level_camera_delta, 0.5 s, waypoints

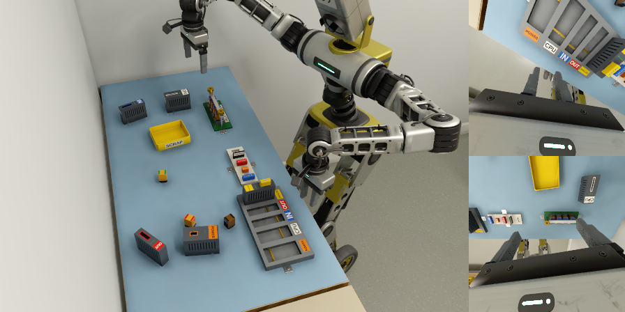R -130 724 1252, 0 100 0, -50 0 87, 110. L 211 885 780, 0 100 0, -60 0 80, 29. Base. Camera 1883, 0 68 73, 100 0 0

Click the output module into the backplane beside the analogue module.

R500500499 L500500500500501500500 B540506675
